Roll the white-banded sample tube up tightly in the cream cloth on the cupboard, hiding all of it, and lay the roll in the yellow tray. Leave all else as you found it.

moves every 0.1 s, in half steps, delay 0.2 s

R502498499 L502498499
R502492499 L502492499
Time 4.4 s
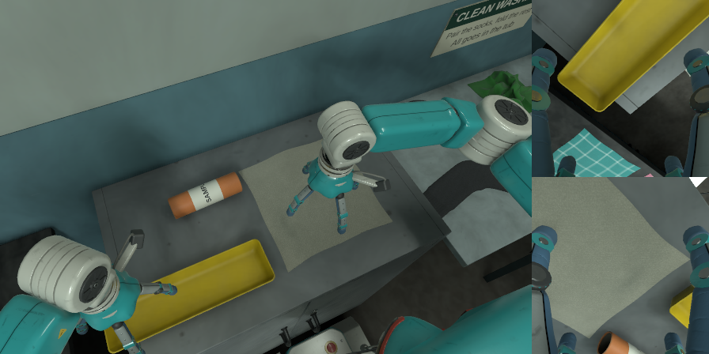C559 R532656330499600499408499460126t500427623i572500623m500572623r428500623e602618345 L447650277499600500591501541126t500573623i573500623m500427623r427500623e429608209

R500476497e495498496 L500476497e497498502
R500460497e494490495 L500460497e495490503
R500456497e495480493 L500456497e498480504
R502462499e497480495 L502462499e498480504
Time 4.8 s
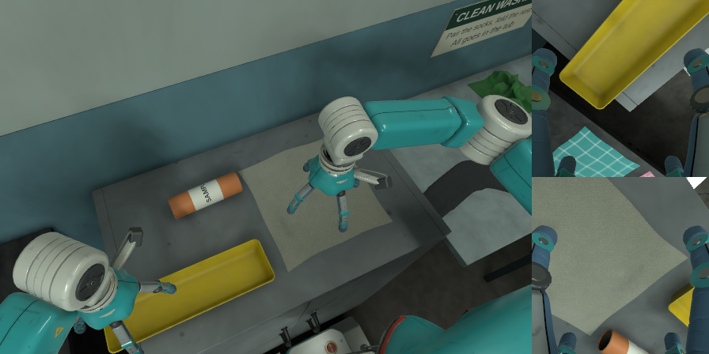C559 R532653330499600499408499460126t500427623i572500623m500572623r428500623e602618345 L447647277499600500591501541126t500573623i573500623m500427623r427500623e428607209

R500470500e497490495 L500472500e498490504
Re498502497 Le499504506
hold
hold
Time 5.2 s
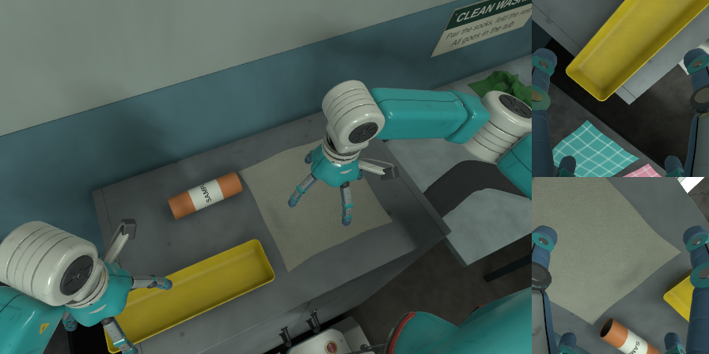C559 R532646330499600499408499460126t500427623i572500623m500572623r428500623e601614344 L447640277499600500591501540126t500573623i573500623m500427623r427500623e428604210

L502494499
hold
E496502
E477511
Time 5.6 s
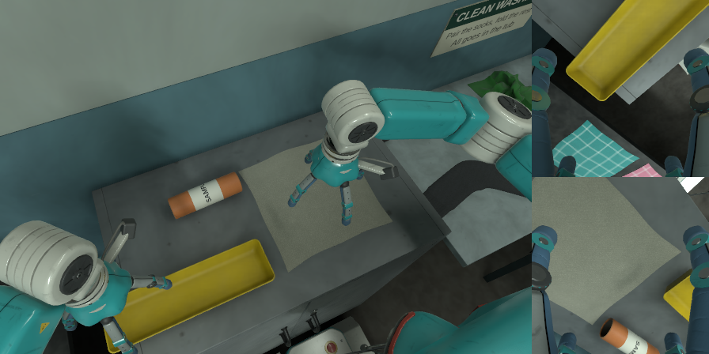C559 R532646330499600499408499460126t500427623i572500623m500572623r428500623e601615343 L447640277499600500591501540126t500573623i573500623m500427623r427500623e428605210

R502498499 E451523
E430533
E430533
E451523
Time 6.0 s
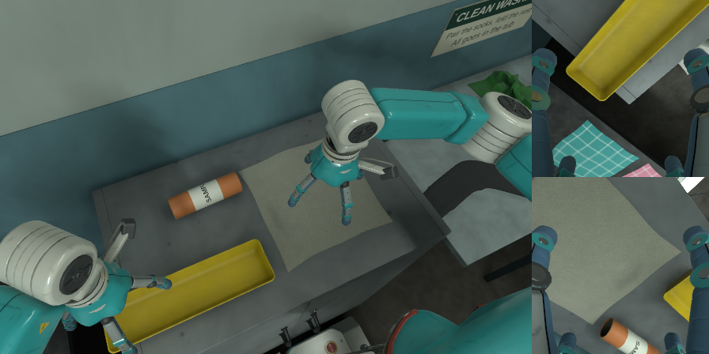C559 R532646330499600499408499460126t500427623i572500623m500572623r428500623e601615343 L447640277499600500591501540126t500573623i573500623m500427623r427500623e428604210

hold
hold
hold
hold
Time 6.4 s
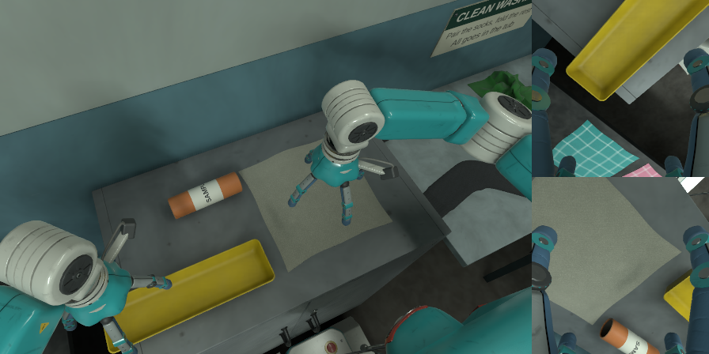C559 R532646330499600499408499460126t500427623i572500623m500572623r428500623e601615343 L447640277499600500591501540126t500573623i573500623m500427623r427500623e428604210

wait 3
R498498499502500501500
R496498502502500504500
R490498507504502508500
R484500513508502513500
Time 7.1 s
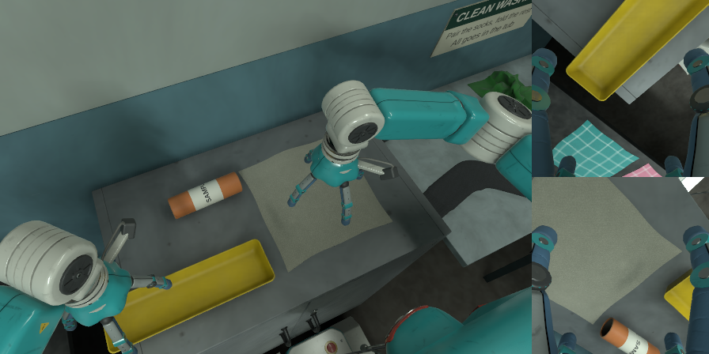C559 R532646331499600500408499460126t500427623i572500623m500572623r428500623e601615343 L447640277499600500591501540126t500573623i573500623m500427623r427500623e428604210

R477500518510502517500
R472498522512502521500e511494505
R468496529517502524500e513488506
R461492534519500528500e515496506
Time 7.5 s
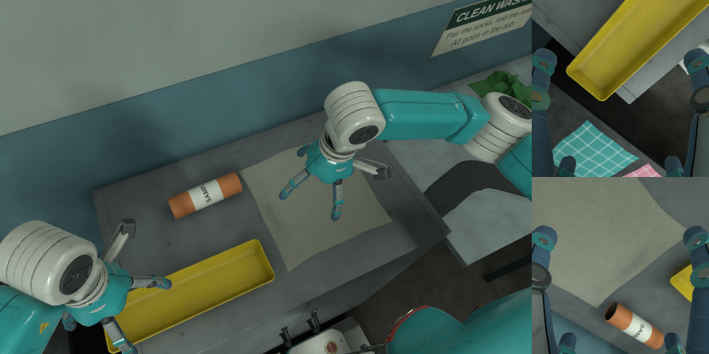C559 R528647334488599506408492461126t500427623i572500623m500572623r428500623e601615344 L447640277499600500591501540126t500573623i573500623m500427623r427500623e428604210

R457488536521498532500e515498506
R455482539525496535500e517492507
R454472541529492538500e523490509
R451464541533488540500e521496508
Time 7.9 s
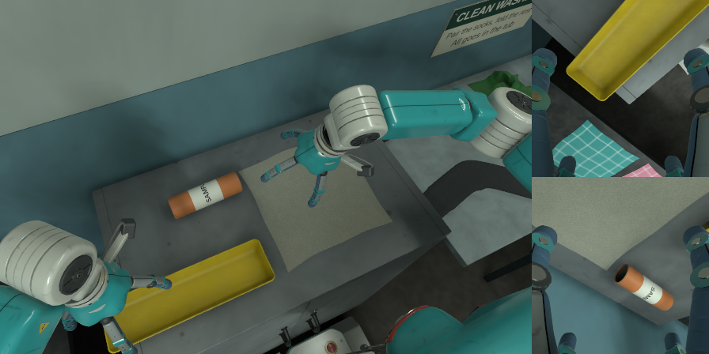C559 R518645342467592520412478458126t500427623i572500623m500572623r428500623e604614345 L447640277499600500591501540126t500573623i573500623m500427623r427500623e428604210

R452456537534484541500e526496508
R455448532536480543500e526494508
R457440523540474543500e530492509
R461434509544470541500e529492508
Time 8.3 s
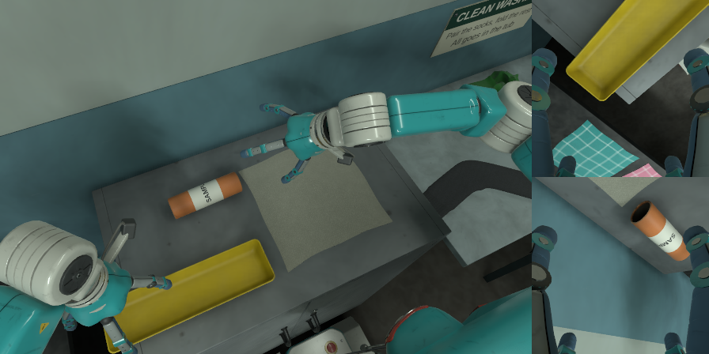C559 R507637352439571535426465443126t500427623i572500623m500572623r428500623e609612347 L447640277499600500591501540126t500573623i573500623m500427623r427500623e428604210

R466430493547464541500e527492507
R473432476549458537500e531490508
R483438458552452534500e530488506
R492446438555448529500e528488505
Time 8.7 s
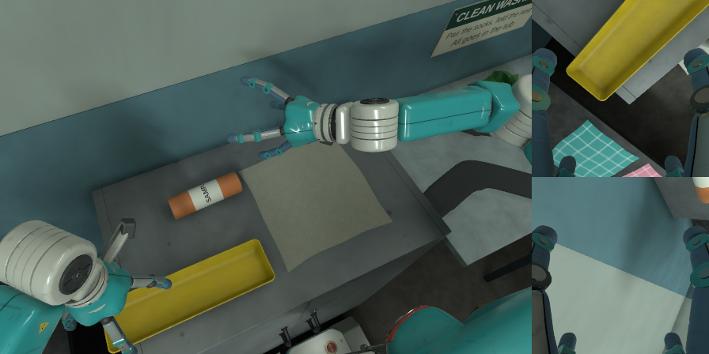C559 R498622352413536535454470417126t500427623i572500623m500572623r428500623e614610348 L447640277499600500591501540126t500573623i573500623m500427623r427500623e428604210

R504456422557444523500e531488505 L501496498
R519474408561438518500e531486505
R532490403564436513500e529486504
R546508397567434509500
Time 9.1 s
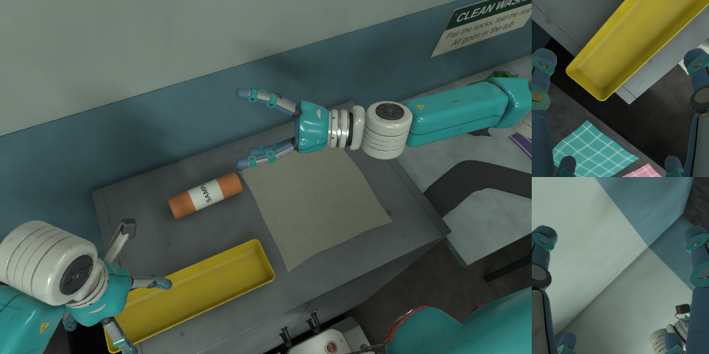C559 R497612338400508505495504400126t500427623i572500623m500572623r428500623e621607350 L447640277499600500591501540126t500573623i573500623m500427623r427500623e428605210

R560524401571434506500
R570536412574434506500e533488501
R580546425579434507500e532490500
R588552442581436506500e534490500
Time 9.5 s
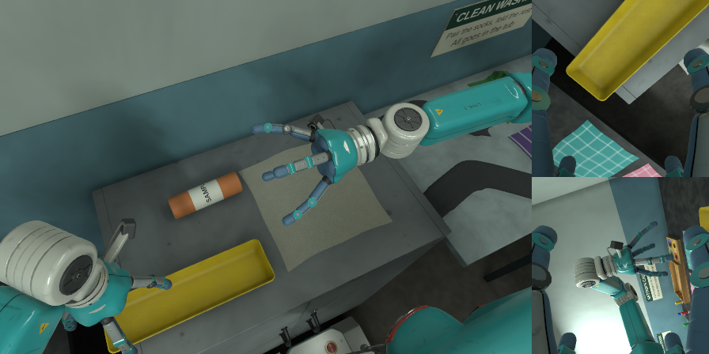C559 R509615315409511461539553424126t500427623i572500623m500572623r428500623e628603350 L447640277499600500591501540126t500573623i573500623m500427623r427500623e428604210

R594554461585436508500e533490499
R594558481582436509500e533494499
R593558500579436507500e528496498
R592558516578438504500e527492497
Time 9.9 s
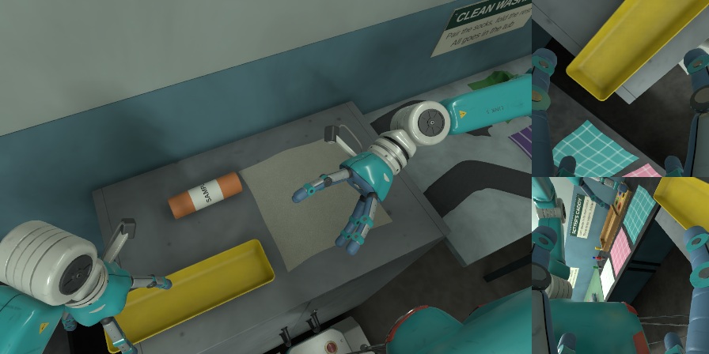C559 R529628305433538437555583492126t500427623i572500623m500572623r428500623e635601350 L447640277499600500591501541126t500573623i573500623m500427623r427500623e428604210

R588552531574442503500e528490495
R586546541569444500500e528492495
R582538551562446495500e525494496
R574530555556452490500e518492496
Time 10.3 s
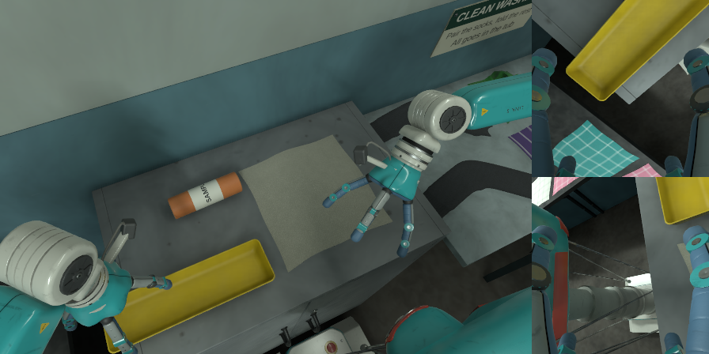C559 R549641310459572443540570560126t500427623i572500623m500572623r428500623e642599349 L447640277499600500591501540126t500573623i573500623m500427623r427500623e428604210

R572524558552456488500e521492495
R564514558546462486500e518494496
R557508555539468486500e515496496
R553504550535472485500e515498496
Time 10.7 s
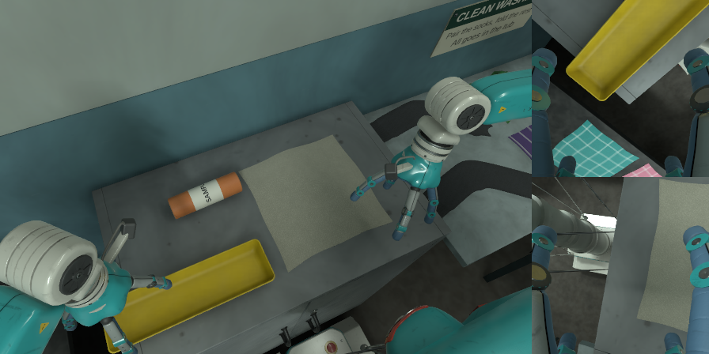C559 R566648323481592467515536592126t500427623i572500623m500572623r428500623e648598348 L447640277499600500591501540126t500573623i573500623m500427623r427500623e428604210

R545498544529476486500e512496496
R538496537524482487500e510496497
R531496529518486488500e507496497
R524496522514490490500e504496498
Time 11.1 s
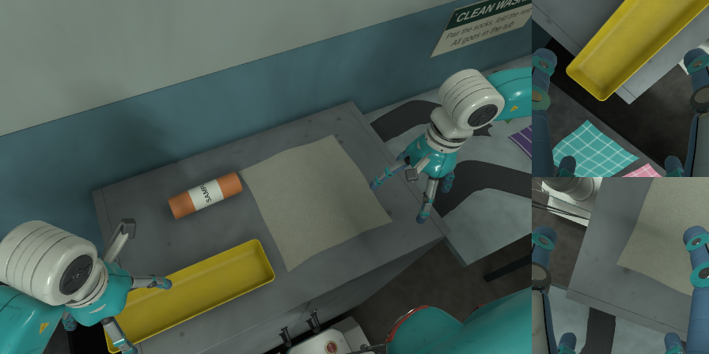C559 R577649335495599488498512599126t500427623i572500623m500572623r428500623e651597347 L447640277499600500591501540126t500573623i573500623m500427623r427500623e428604210

R517494514509494494500e504498498
R508496506505496496500
hold
hold
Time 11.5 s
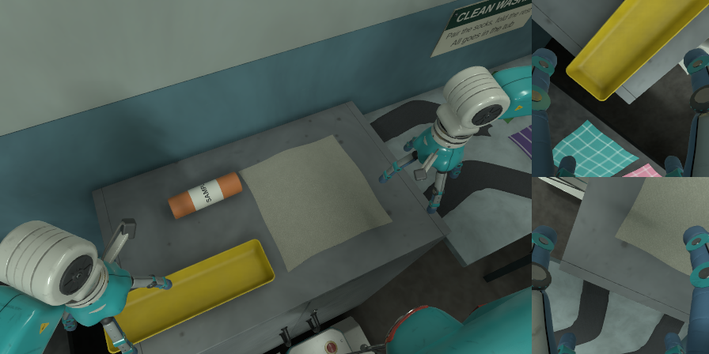C559 R582649339502600497492504600126t500427623i572500623m500572623r428500623e653596347 L447640277499600500591501540126t500573623i573500623m500427623r427500623e428604210

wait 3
R501496498
hold
R501494498
hold
hold
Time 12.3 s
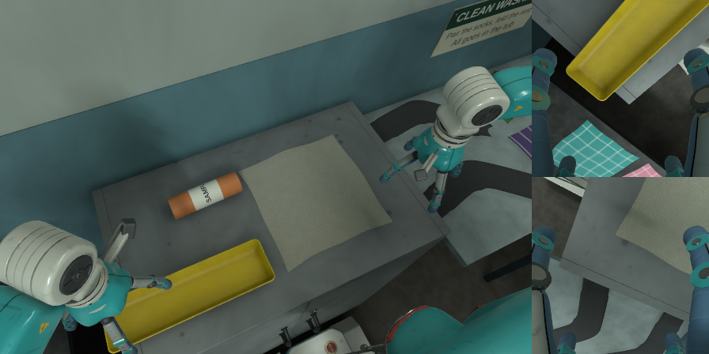C559 R582649339502600497491503600126t500427623i572500623m500572623r428500623e653596347 L447640277499600500591501540126t500573623i573500623m500427623r427500623e428605210

hold
R501500498t500507500i494500500m500494500r506500500 L504500508500502500500t500493500i493500500m500507500r507500500
R501502498500498500500t500512500i488500500m500488500r512500500 L508504523500508500500t500488500i488500500m500512500r512500500
R501506498500494500500t500511500 L516512546500514500500t500488500i488500500m500512500r512500500e499512550
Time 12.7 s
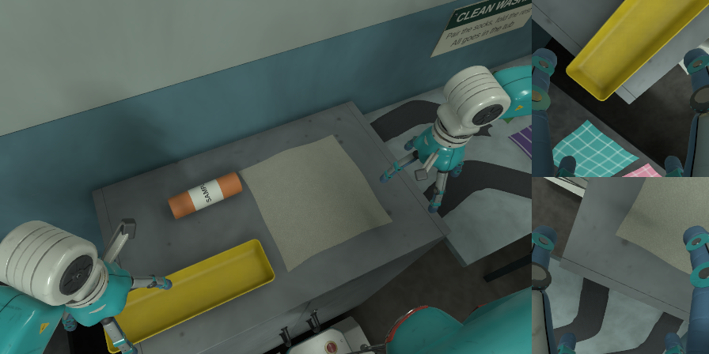C559 R582648339502600497492503600126t500429623i571500623m500571623r429500623e653596347 L447640278499600500592501540126t500571623i571500623m500429623r429500623e428605211

R501510498500492500500t500509499i490500499m500490499r510500499 L523520565500520500500t500495501i497500501m500503501r503500501e501506567
R500516500499490502500t500506500i490500500m500489500r511500500 L529526587500526500500t500489502i482500502m500518502r518500502e507514591
R501520498499486502500t500506500i489500500m500489500r511500500 L535530606500532500500t500501500i498500500m500502500r502500500e516524609
R501524498500484500500t500505500i488500500m500488500r512500500 L538534613500536500500t500501499e525518611
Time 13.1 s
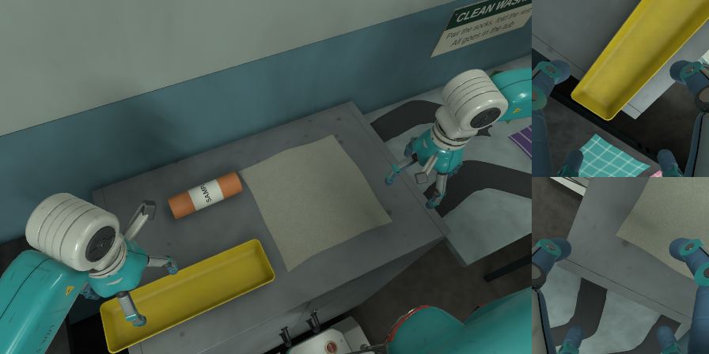C559 R582650339502600497487503599104t500441623i559500623m500559623r441500623e653597347 L451643289499600500596501529109t500561624i562500624m500438624r438500624e428607221

R500524500500482500500t500506500i489500500m500489500r511500500 L538532613502536501500t500503498i505500498r495500498e534514605
R500526497500480500500t500507500i489500500m500489500r511500500 L538530613503534500500t500490500i484500499m500516499r516500499
R500528497499480502500t500508500i488500500m500488500r512500500 L540534614503536500500t500499499i501500499m500499499r499500499
R501526498499482502500t500509500i488500500m500488500r512500500 L537536614502536501500
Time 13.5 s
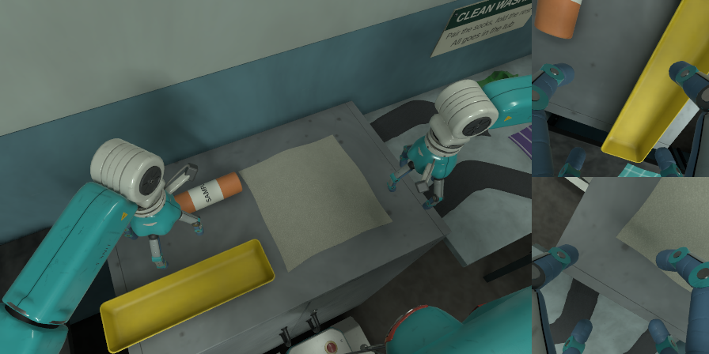C559 R582656339503600497475504597085t500448623i546500623m500546623r454500623e653600347 L458651314500600500600500503104t500559623i558500624m500442624r442500624e433611245

R503520500500484500500t500509500i488500500m500488500r512500500 L535532610502534501500
R501514498500488500500t500510500i493500500m500495500r505500500 L530526592501528498500t500502500
R500510497500492500500t500512500i494500500m500494500r506500500 L526520575501524498500
R501506498500494500500t500512500i496500500m500496500r504500500 L519514550502516501500
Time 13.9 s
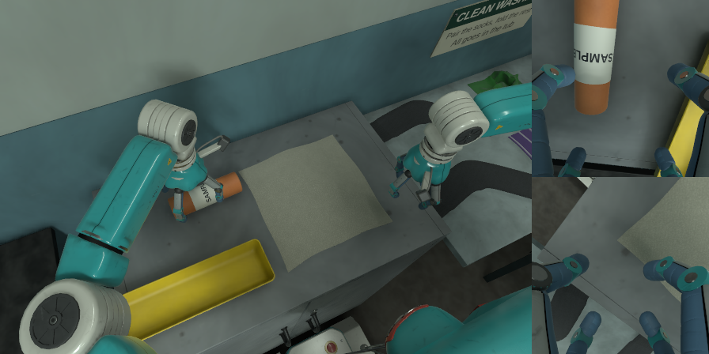C559 R582662339503600496462504592061t500458623i533500623m500533623r467500623e653603348 L466659338500600499598500478102t500558623i557500623m500443623r443500623e447614267

R501502498t500503499i493500498m500492498r508500498 L511508530502510501500
R501500498500498500500t500512496i479500492m500479492r521500492 L504500512
R500498497t500504499i495500499m500496499r505500499 L502498501
Rt500513496i487500495m500487495r513500495
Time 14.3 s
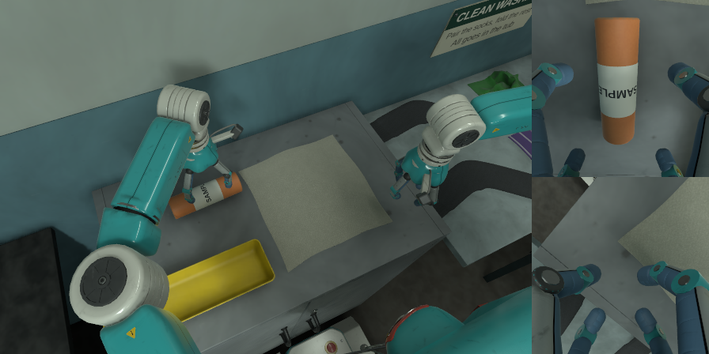C559 R582663339503600496459505591045t500469623i527500623m500527623r473500623e652605348 L469662348500600500595500467103t500559623i558500623m500442623r442500623e457615277

Rt500498502i510500504m500510504r490500504
hold
hold
L500496497
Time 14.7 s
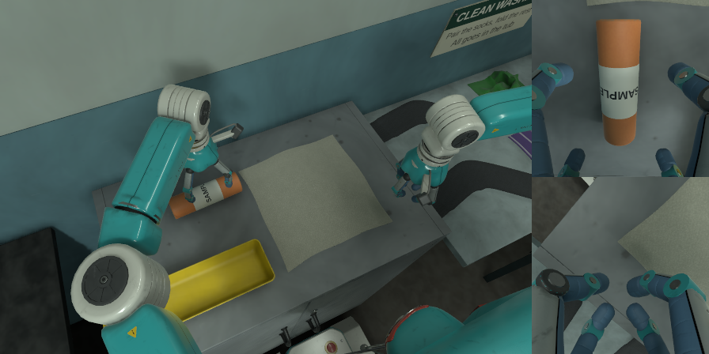C559 R582664339503600496458505591029t500477621i519500621m500519621r481500621e652605348 L469662348500600500595500467103t500559623i558500623m500442623r442500623e458615278

L500494497
hold
Ri501500500r499500500
hold
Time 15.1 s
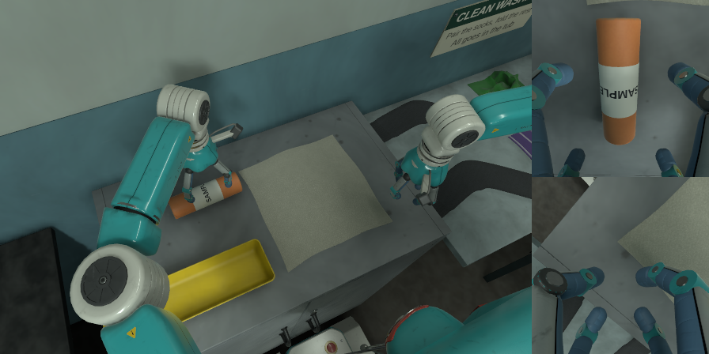C559 R582664339503600496458505591041t500472623i527500623m500527623r473500623e652605348 L469662348500600500595500467103t500559623i558500623m500442623r442500623e458614277

hold
L501504498
L500516497
L498534496
L495546497500498500500
L497552498
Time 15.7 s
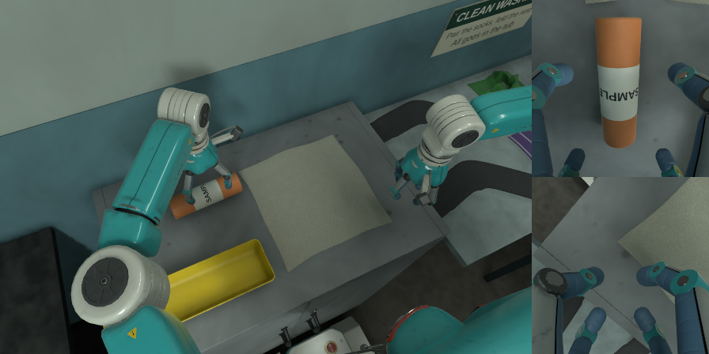C559 R582664339503600496458505591041t500472623i528500623m500527623r472500623e652605348 L469664348500600500595500468103t500559623i558500623m500442623r442500623e458615277

L500552497
L500550497
L500548497t500494500i495500500m500504500r505500500
L501534498m500505500
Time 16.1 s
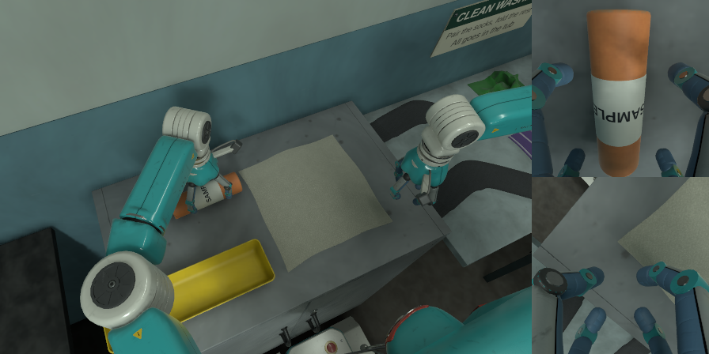C559 R582664339503600496458505591041t500472623i528500623m500527623r472500623e652605348 L468676348500600500595500468103t500559623i558500623m500442623r442500623e458621277

L501522498i495500500m500505500r505500500
Li495500500m500505500r505500500
L501500498t500499500i495500500m500505500r505500500
Lt500499500i495500500m500505500r505500500
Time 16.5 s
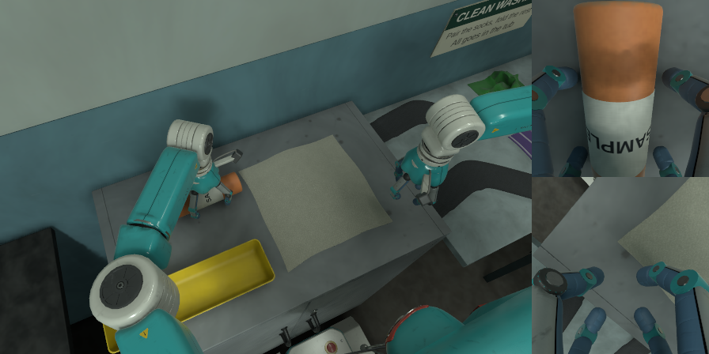C559 R582664339503600496458505591041t500472623i528500623m500527623r472500623e652605348 L468684348500600500595500468093t500553623i553500623m500447623r447500623e459625277

Lt500498500i495500500m500505500r505500500
Lt500497500i495500500m500505500r505500500
Lt500496500i495500500m500505500r505500500
Lt500496500i495500500m500505500r505500500
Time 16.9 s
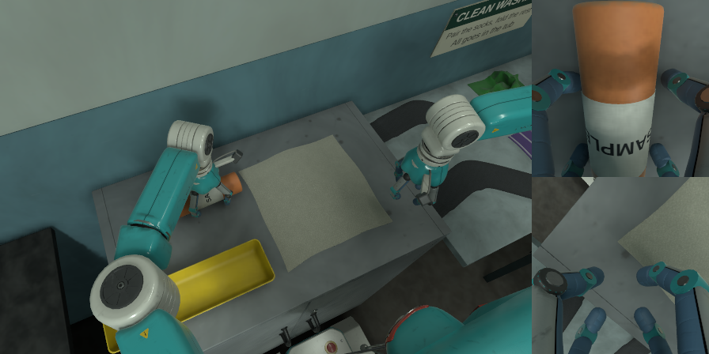C559 R582664339503600496458505591041t500472623i528500623m500527623r472500623e652605348 L468684348500600500595500468087t500552623i548500623m500452623r452500623e459625277

Lt500496500i495500500m500505500r505500500
Lt500496500i495500500m500505500r501500500
Lt500495500i495500500m500499500
Lt500499500i500500501m500499500
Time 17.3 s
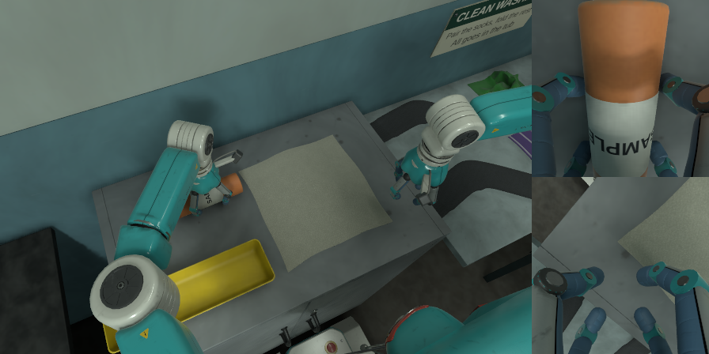C559 R582664339503600496458505591041t500472623i528500623m500527623r472500623e652605348 L468684348500600500595500468078t500547623i543500623m500456623r456500623e459625277

Lt500496499i494500499m500507499r508500499
Lt500492499i487500498m500516498r515500498
Lt500488499i481500496m500521497r520500497
L500494497t500488499m500519497
L500486497
L501472498
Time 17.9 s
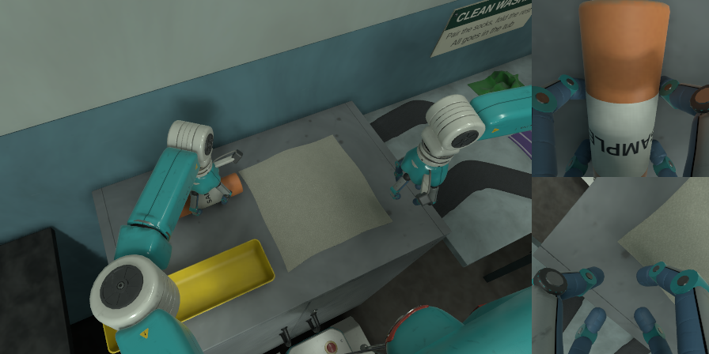C559 R582664339503600496458505591041t500472623i528500623m500527623r472500623e652605348 L468684348500600500595500468072t500544623i540500623m500458623r458500623e459625277

L503450500
L507434500
L532438500
L560450501
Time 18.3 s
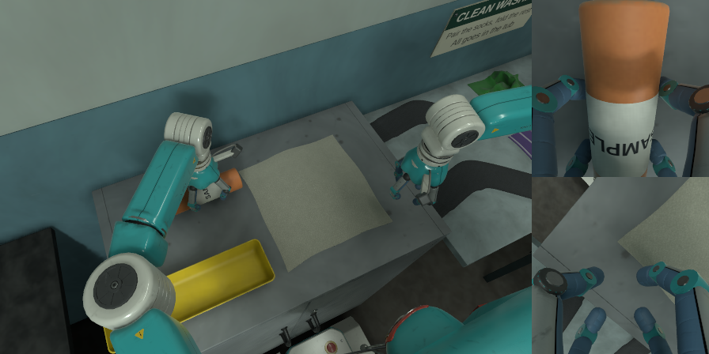C559 R581664339503600496458505591041t500472623i528500623m500527623r472500623e652605348 L468676348500600500595500468071t500544623i540500623m500459623r458500623e458622277

L588472501
L604490502500502500500
L606500502e544510528
L605498503500502500500e549512527
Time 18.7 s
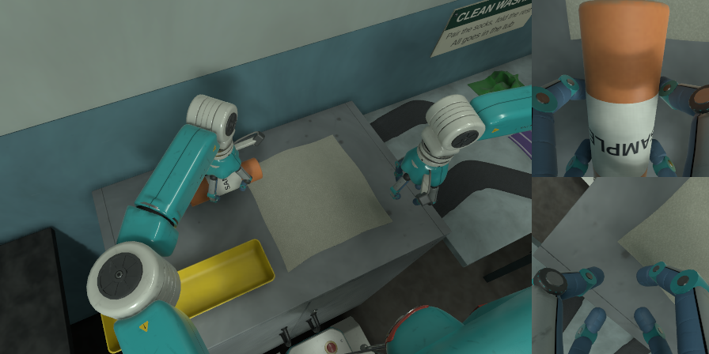C559 R582664339503600496458505591041t500472623i528500623m500527623r472500623e652605348 L483668349500600500595500468071t500544623i540500623m500459623r458500623e461618279

L605498503
L606498502
L609498501500502500500
L605498503
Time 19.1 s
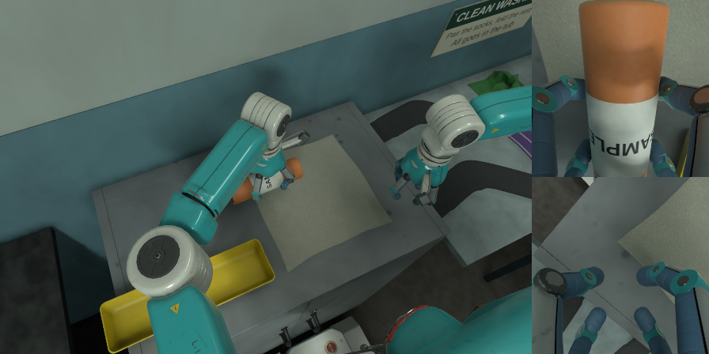C559 R581663339503600496458505591041t500472623i528500623m500527623r472500623e652605348 L506669350500600500594500467071t500544623i540500623m500459623r458500623e471620285

L599506502501502498500
L589514502
L559534500
L524550500
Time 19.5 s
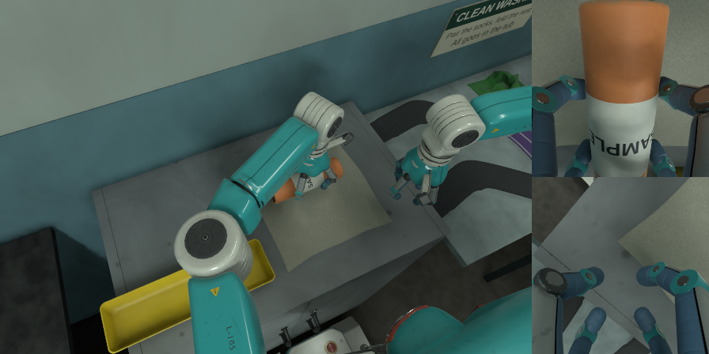C559 R582664339503600496458505591041t500472623i528500623m500527623r472500623e652605348 L528670351501600500594499466071t500544623i540500623m500459623r458500623e486619291

L506546499
L501532498
L501520498
L502514497
